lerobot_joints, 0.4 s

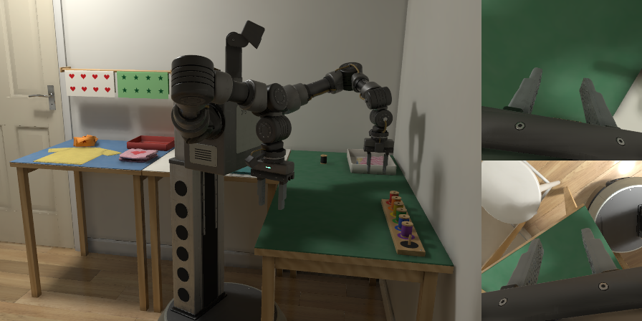R joints 130 49 -122 135 -72 18 82, 391 -324 907, 0 0 -100, -100 0 0, 51. L joints 121 52 -129 111 -71 13 75, 476 400 851, 0 -1 -100, 93 36 0, 50. Torso joints 602. Base. Camera 952 -1371 1332, -52 82 -25, 84 54 1
{"right_j1.pos": 130.4, "right_j2.pos": 49.2, "right_j3.pos": -122.1, "right_j4.pos": 135.3, "right_j5.pos": -72.4, "right_j6.pos": 17.9, "right_j7.pos": 81.6, "right_grip.pos": 46, "left_j1.pos": 121.4, "left_j2.pos": 52.0, "left_j3.pos": -129.0, "left_j4.pos": 110.8, "left_j5.pos": -70.6, "left_j6.pos": 13.0, "left_j7.pos": 75.4, "left_grip.pos": 45, "t1.pos": 602.0, "forward.pos": 0.0, "left.pos": 0.0, "turn_left.pos": 0.0}

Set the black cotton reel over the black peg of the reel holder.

{"right_j1.pos": 130.4, "right_j2.pos": 49.2, "right_j3.pos": -122.0, "right_j4.pos": 135.4, "right_j5.pos": -72.3, "right_j6.pos": 17.9, "right_j7.pos": 81.8, "right_grip.pos": 46, "left_j1.pos": 121.5, "left_j2.pos": 52.1, "left_j3.pos": -129.0, "left_j4.pos": 110.9, "left_j5.pos": -70.7, "left_j6.pos": 13.0, "left_j7.pos": 75.5, "left_grip.pos": 45, "t1.pos": 602.0, "forward.pos": 0.0, "left.pos": 0.0, "turn_left.pos": 13.8}
